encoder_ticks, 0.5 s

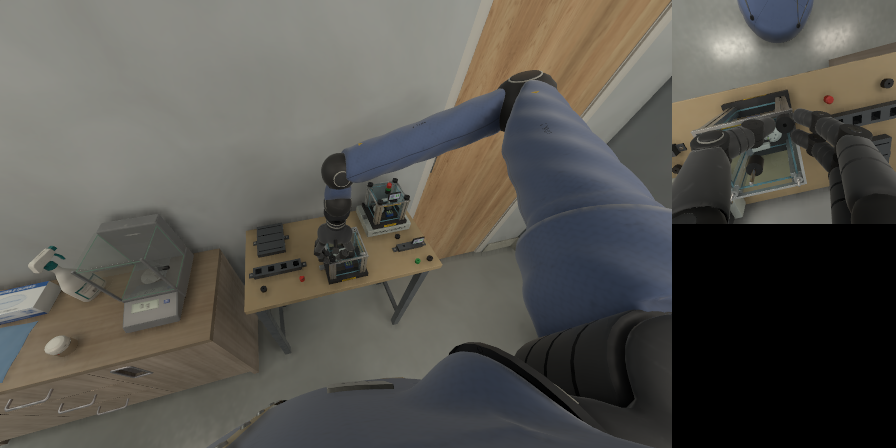R joints 94 37 -113 125 -68 -10 101, 581 -127 168, 2 6 -100, 28 96 6, 21, tips 0 -23 175, 15 21 177, -15 21 177. Torso joints 894. Base. Head -14 48. Camera 133 -26 858, 65 -16 -75, -25 -97 0
3116,2470,765,3469,1275,1935,3200,21,0,-23,175,15,21,177,-15,21,177,894,0,0,2048,1885,2594

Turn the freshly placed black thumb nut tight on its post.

3137,2453,740,3447,1289,1983,2586,23,0,-22,175,15,23,177,-15,22,177,895,0,0,2048,1886,2594
